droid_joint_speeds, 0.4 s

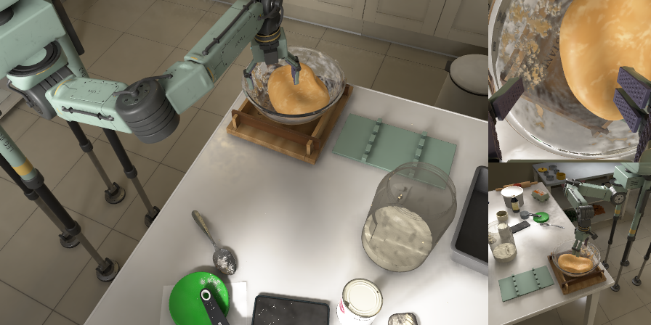R joints 3 107 -84 94 104 -92 140, 604 389 129, 6 6 -100, 73 67 8, 104. Torso joints 587. Base. Camera 1069 -302 912, -39 45 -81, 81 58 -6

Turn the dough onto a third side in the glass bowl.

[0.16, -0.06, -0.14, 0.43, -0.55, 0.51, 0.30, 0.13, 0.002, 0.000, 0.000, 0.000]
